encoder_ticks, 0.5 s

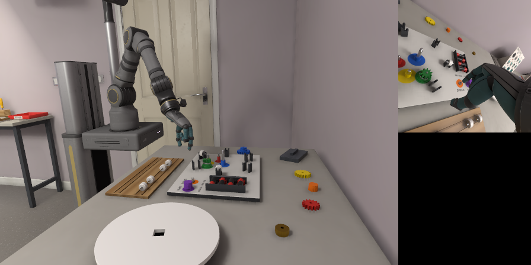R joints 14 24 -27 112 39 12 -31, 447 -290 107, 0 0 -100, 76 -65 0, 30, tips 13 9 105, 13 67 105, 5 36 63. Torso joints 582. Base. Camera 691 -1020 319, -25 94 -22, 97 25 -5
2208,2322,1742,3318,2496,2184,1698,30,13,9,105,13,67,105,5,36,63,582,0,0,2048

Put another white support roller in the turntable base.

2181,2466,1579,3325,2538,2127,1933,22,13,15,105,13,60,105,5,36,63,582,0,0,2048
